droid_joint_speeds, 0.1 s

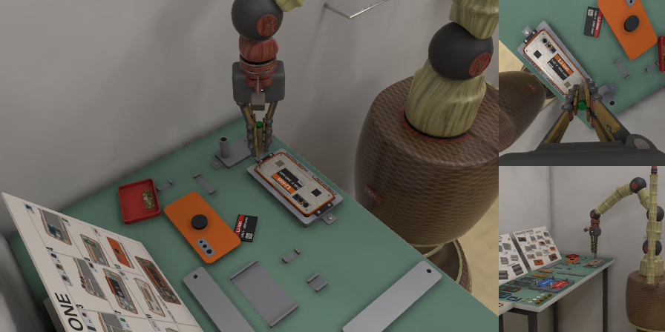R joints 8 -4 28 101 1 53 112, 507 -60 943, 1 0 -100, 87 -49 1, 10. Torso joints 90. Base. Camera 843 512 1567, -33 -61 -72, -86 51 -4

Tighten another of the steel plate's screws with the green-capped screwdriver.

[-0.01, -0.03, 0.01, 0.02, -0.01, -0.03, 0.06, 1.00, 0.000, 0.000, 0.000, 0.00]
